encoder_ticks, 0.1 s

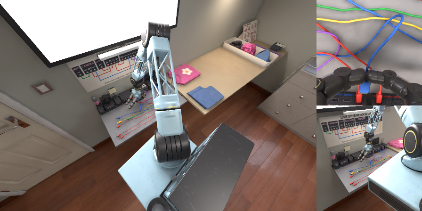R joints 39 55 19 107 -33 23 -80, 640 -242 64, 3 5 -100, 12 99 5, 0, tips 0 -17 157, 30 127 155, 0 5 159, -30 125 157. Torso joints 632. Base. Camera -9 151 994, 41 -42 -81, -72 -69 0
2489,2673,2259,3263,1678,2305,1132,0,0,-17,157,30,127,155,0,5,159,-30,125,157,632,0,0,2048

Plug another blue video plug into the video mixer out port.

2547,2701,2274,3216,1671,2325,1080,0,0,-14,156,30,128,154,0,1,157,-30,125,157,632,0,0,2048
